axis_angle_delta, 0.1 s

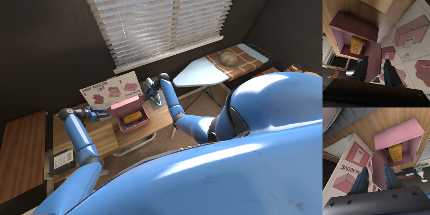R 609 -143 167, 16 65 -75, -97 24 0, 40. L 601 166 170, 19 -64 -74, 96 28 0, 40. Base. Camera 91 -30 861, 46 -23 -86, -44 -90 0

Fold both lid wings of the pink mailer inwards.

right position: 0.0 0.0 0.0
left position: 0.1 -0.1 -0.2; rotation: -0.31 -0.15 0.94 0.1
base: 0.0 0.0 0.0
